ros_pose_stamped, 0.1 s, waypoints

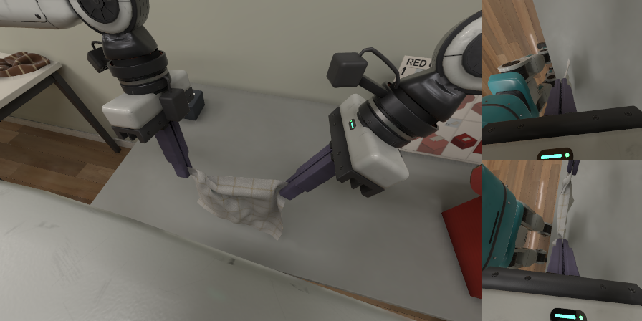R 311 -12 266, -17 41 -90, 98 7 -16, 2. L 297 191 255, -16 -15 -98, 99 -3 -16, 2. Base. Head 18 55. Camera 139 22 575, 55 18 -82, 31 -95 0
right_pose: {position: {x: 0.3107, y: -0.0121, z: 0.2662}, orientation: {x: -0.677, y: -0.700, z: -0.090, w: 0.210}}
right_gripper: {position: 0.0018}
left_pose: {position: {x: 0.2973, y: 0.1907, z: 0.2548}, orientation: {x: -0.709, y: -0.697, z: 0.110, w: 0.004}}
left_gripper: {position: 0.0020}
base: {forward: 0.0000, left: 0.0000, turn_left: 0.000}
head: {pan: 0.314, tilt: 0.961}

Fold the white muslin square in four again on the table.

right_pose: {position: {x: 0.3108, y: -0.0147, z: 0.2714}, orientation: {x: -0.682, y: -0.701, z: -0.068, w: 0.197}}
right_gripper: {position: 0.0003}
left_pose: {position: {x: 0.2910, y: 0.1907, z: 0.2508}, orientation: {x: -0.680, y: -0.725, z: 0.110, w: 0.010}}
left_gripper: {position: 0.0002}
base: {forward: -0.0001, left: 0.0000, turn_left: 0.000}
